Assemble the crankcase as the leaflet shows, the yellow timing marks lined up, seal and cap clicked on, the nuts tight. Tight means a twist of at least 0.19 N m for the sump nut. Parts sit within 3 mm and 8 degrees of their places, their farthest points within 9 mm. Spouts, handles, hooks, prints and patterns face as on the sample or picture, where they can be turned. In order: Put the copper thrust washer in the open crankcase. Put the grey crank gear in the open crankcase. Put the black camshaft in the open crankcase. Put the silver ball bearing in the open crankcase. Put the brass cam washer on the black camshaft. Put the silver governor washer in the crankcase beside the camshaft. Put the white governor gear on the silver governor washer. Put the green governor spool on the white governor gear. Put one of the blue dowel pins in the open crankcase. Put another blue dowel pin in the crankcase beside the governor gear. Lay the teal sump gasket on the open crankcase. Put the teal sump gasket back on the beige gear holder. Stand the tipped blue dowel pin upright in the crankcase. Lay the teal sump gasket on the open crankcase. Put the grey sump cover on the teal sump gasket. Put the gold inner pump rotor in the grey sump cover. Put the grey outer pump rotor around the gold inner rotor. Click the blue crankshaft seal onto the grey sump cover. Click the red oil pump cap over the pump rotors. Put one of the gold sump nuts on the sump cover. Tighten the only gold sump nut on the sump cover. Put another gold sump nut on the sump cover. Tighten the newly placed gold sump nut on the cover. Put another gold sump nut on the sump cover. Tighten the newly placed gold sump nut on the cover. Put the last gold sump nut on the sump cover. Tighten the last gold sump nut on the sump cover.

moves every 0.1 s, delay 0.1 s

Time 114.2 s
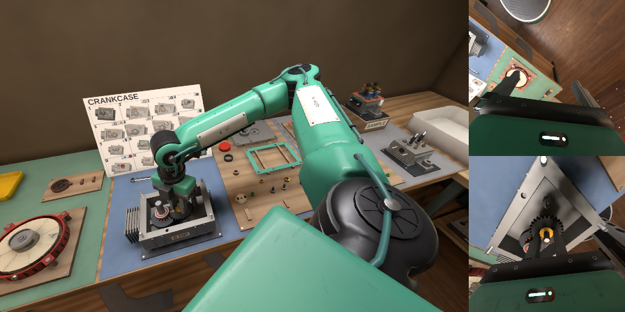C542 R461636341497599490592499461026e546560384 L372548244500600500434500425110e381510152 E451542

hold
hold
R501501499500500500510
hold
hold
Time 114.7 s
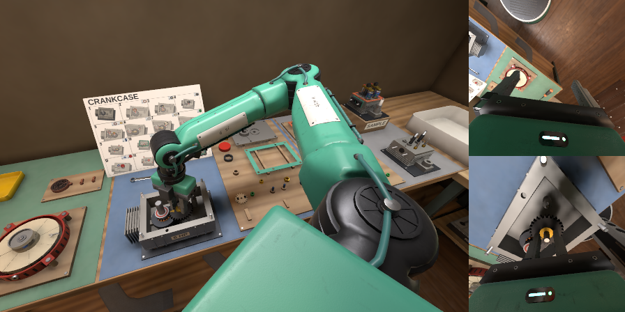C542 R461636341497599490592499461036e546560384 L372548244500600500434500425110e381510152 E451542

hold
hold
hold
R502491500
R505483501500501500500
